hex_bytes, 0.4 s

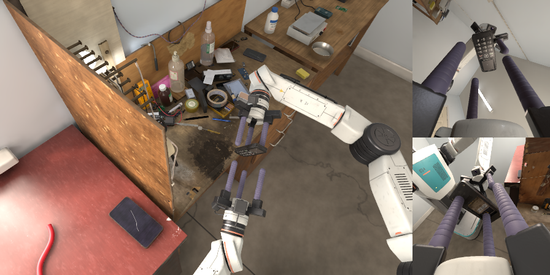R 161 675 413, -25 21 -94, -85 -52 11, 63. L 158 708 353, 26 -21 94, -84 -52 11, 80. Camera 959, 4 83 55, 100 -5 0

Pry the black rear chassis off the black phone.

80080080080080080092880180583A8008008004F5
